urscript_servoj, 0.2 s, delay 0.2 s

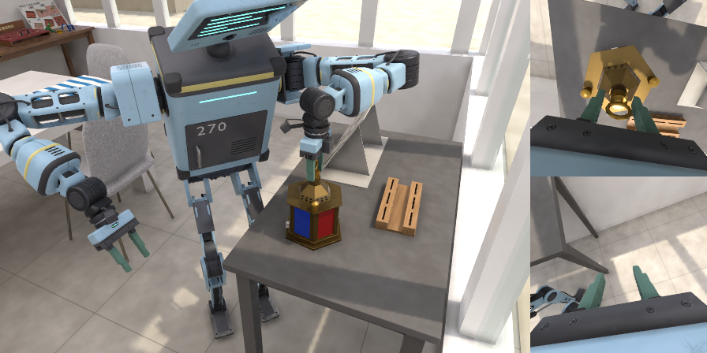R joints 32 97 -41 133 -121 26 18, 381 -346 100, 47 35 -81, 59 -81 0, 50. L joints 126 48 -98 133 -84 85 -57, 359 178 217, 0 0 -100, -64 77 0, 48. Torso joints 430. Base. Camera 1166 -259 806, -79 28 -55, 36 93 -4
servoj([0.5532, 1.6917, -0.7231, 2.3200, -2.1109, 0.4502, 0.3105]) # right
rq_move(140) # right
servoj([2.1947, 0.8367, -1.7145, 2.3168, -1.4649, 1.4884, -0.9863]) # left
rq_move(145) # left
set_torso([0.430])
set_base([0.000, 0.000, 0.0000])

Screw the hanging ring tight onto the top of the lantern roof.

servoj([0.5544, 1.6949, -0.7218, 2.3216, -2.1086, 0.4487, 0.3106]) # right
servoj([2.2437, 0.8369, -1.7613, 2.3202, -1.4518, 1.4525, -0.1851]) # left
set_torso([0.429])
set_base([0.000, 0.000, 0.0001])
